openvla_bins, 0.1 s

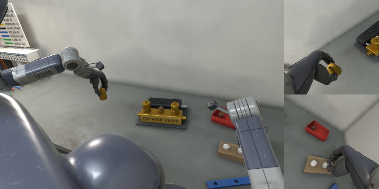R 360 169 654, 11 85 51, 74 -41 53, 9, tips 15 34 124, 24 56 126, 6 58 125, -10 43 56, -22 42 51. L -196 -16 883, 11 85 51, -30 52 -80, 31, tips 16 -24 124, 24 -70 125, 6 -70 125, -11 -43 56, -22 -42 51. Base. Camera 594, -11 -85 -51

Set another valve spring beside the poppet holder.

128 132 132 128 128 128 0 128 128 128 128 128 128 128 128 128 128 128 128 128 128 128 128 128 128 128 128 128 41 128 128 128 128 128 128 128 128 128 128 128 128 128 128 128 128 128 128
